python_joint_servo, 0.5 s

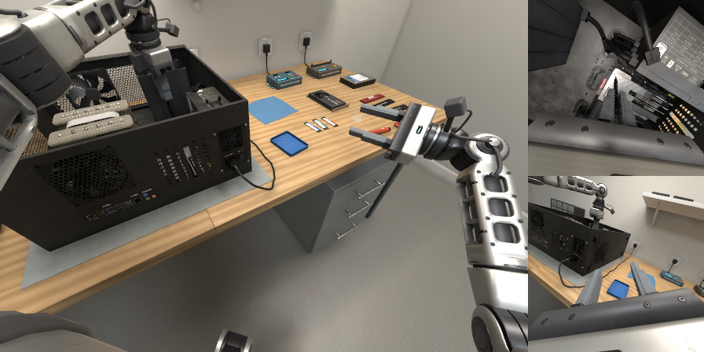R joints 35 15 -7 81 -83 69 -94, 567 -83 166, 32 95 0, 82 -28 51, 50. L joints 98 36 -89 32 -93 95 -32, 596 425 155, 6 2 -100, -47 -88 -5, 8. Torso joints 345. Camera 118 20 409, 68 18 -71, 25 -97 0
right.servo_j([0.611, 0.260, -0.120, 1.419, -1.442, 1.198, -1.635])
right.gripper.move(0.050)
left.servo_j([1.702, 0.626, -1.547, 0.553, -1.617, 1.651, -0.562])
left.gripper.move(0.008)
torso.move(0.345)

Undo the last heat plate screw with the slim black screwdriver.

right.servo_j([0.613, 0.259, -0.121, 1.417, -1.443, 1.198, -1.634])
left.servo_j([1.692, 0.626, -1.532, 0.536, -1.628, 1.650, 0.614])
left.gripper.move(0.000)
